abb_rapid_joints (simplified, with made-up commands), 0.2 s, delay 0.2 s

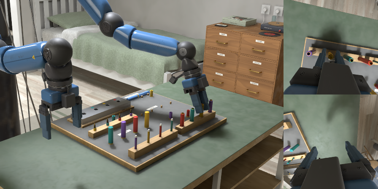R joints -4 30 78 -1 -108 4, 611 -187 976, 0 0 -100, 0 -100 0, 94. L joints 19 36 49 10 -61 -22, 707 382 898, 42 0 -91, 0 -100 0, 32. Torso joints 772. Base. Camera 1453 -784 1474, -63 69 -36, 73 68 3
T_ROB_R: MoveAbsJ [-4.5,29.6,78.4,-0.5,-107.7,4.3], v10, fine, tool0;
T_ROB_R: g_MoveTo 94.0;
T_ROB_L: MoveAbsJ [18.7,35.9,48.8,9.6,-61.0,-21.5], v10, fine, tool0;
T_ROB_L: g_MoveTo 32.1;
Set_torso [771.7];
Set_base [0.0,0.0,0.0];

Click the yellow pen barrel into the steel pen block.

T_ROB_L: MoveAbsJ [18.7,35.5,49.2,9.8,-60.7,-21.7], v10, fine, tool0;
T_ROB_L: g_MoveTo 0.1;
